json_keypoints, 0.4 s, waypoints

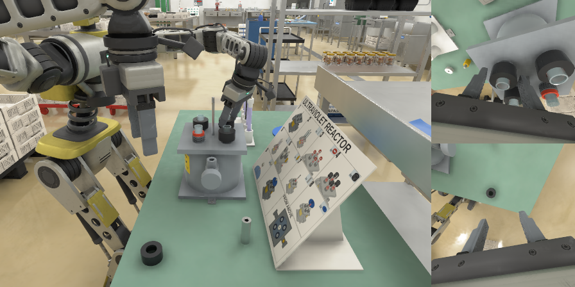R 420 -380 331, 0 0 -100, 71 -71 0, 58. L 448 50 199, -33 9 -94, -26 -97 0, 57. Base. Camera 641 -725 523, -26 85 -45, 96 29 1
{"right": {"points": [420.0, -380.3, 451.0, 392.2, -352.5, 331.2, 447.3, -407.4, 330.9]}, "left": {"points": [487.7, 39.0, 312.0, 437.8, 12.4, 199.4, 457.5, 86.7, 199.3]}, "base": [0.0, 0.0, 0.000]}

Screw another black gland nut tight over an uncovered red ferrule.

{"right": {"points": [420.0, -379.9, 451.0, 392.2, -352.2, 331.1, 447.3, -407.0, 330.9]}, "left": {"points": [477.7, 78.6, 312.0, 470.4, 22.9, 199.2, 421.4, 82.1, 199.3]}}
